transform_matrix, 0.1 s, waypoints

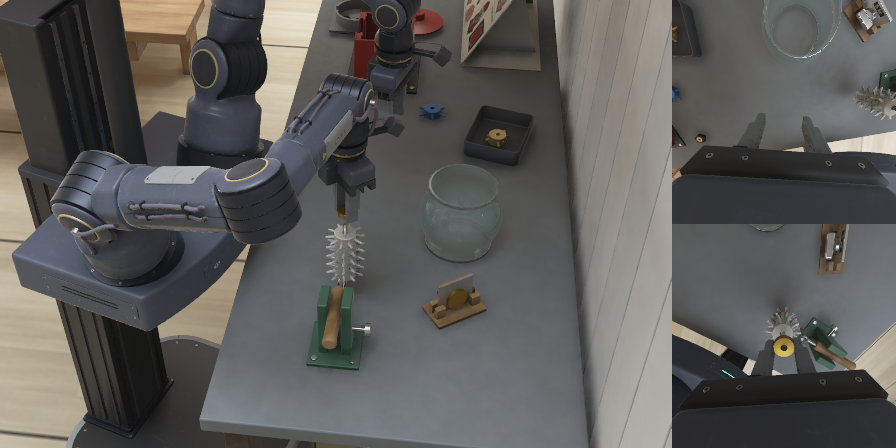R 356 62 203, 0 0 -100, 81 -59 0, 27. L 344 298 238, 1 -1 -100, 0 -100 1, 52. Base. Camera 855 -1061 1250, -31 68 -66, 91 41 -1
right matrix: 0.586 0.810 0.002 0.356 0.810 -0.586 -0.005 0.062 -0.003 0.005 -1.000 0.203; gripper: 0.027
left matrix: 1.000 -0.002 0.006 0.344 -0.002 -1.000 -0.008 0.298 0.006 0.008 -1.000 0.238; gripper: 0.052
base: 0.000 0.000 0.000

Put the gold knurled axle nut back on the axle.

right matrix: 0.586 0.810 0.001 0.356 0.810 -0.586 -0.002 0.063 -0.001 0.002 -1.000 0.195; gripper: 0.014
left matrix: 1.000 0.000 -0.001 0.345 0.000 -1.000 0.000 0.299 -0.001 0.000 -1.000 0.239
